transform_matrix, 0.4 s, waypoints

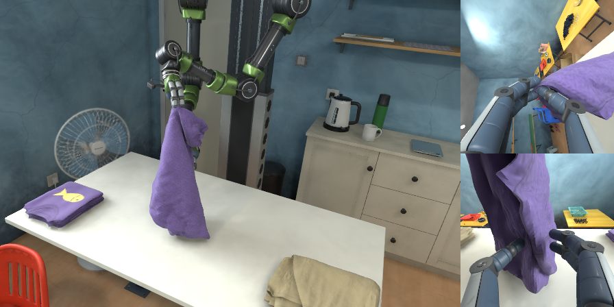R 555 2 197, 96 17 -21, 17 -98 0, 38, tips 0 -28 145, 12 27 146, -12 27 146. L 605 38 471, 70 66 -28, -20 -19 -96, 0, tips 0 6 145, 12 -3 148, -12 -4 146. Base. Camera 1487 611 798, -83 -36 -42, -42 90 7
right matrix: 0.209 0.173 0.962 0.555 0.037 -0.985 0.169 0.002 0.977 0.001 -0.213 0.197; gripper: 0.038; thumb: 0.000 -0.028 0.145; index: 0.012 0.027 0.146; middle: -0.012 0.027 0.146
left matrix: 0.682 -0.202 0.703 0.605 -0.732 -0.187 0.656 0.038 -0.001 -0.961 -0.275 0.471; gripper: 0.000; thumb: 0.000 0.006 0.145; index: 0.012 -0.003 0.148; middle: -0.012 -0.004 0.146
base: 0.000 0.000 0.000

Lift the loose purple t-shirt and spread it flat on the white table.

right matrix: 0.215 0.184 0.959 0.554 0.034 -0.983 0.181 0.001 0.976 -0.006 -0.218 0.206; gripper: 0.029; thumb: 0.000 -0.024 0.145; index: 0.012 0.023 0.146; middle: -0.012 0.022 0.146
left matrix: 0.671 -0.206 0.712 0.605 -0.741 -0.183 0.646 0.037 -0.003 -0.961 -0.275 0.471; thumb: 0.000 -0.021 0.129; index: 0.012 0.020 0.134; middle: -0.012 0.016 0.135
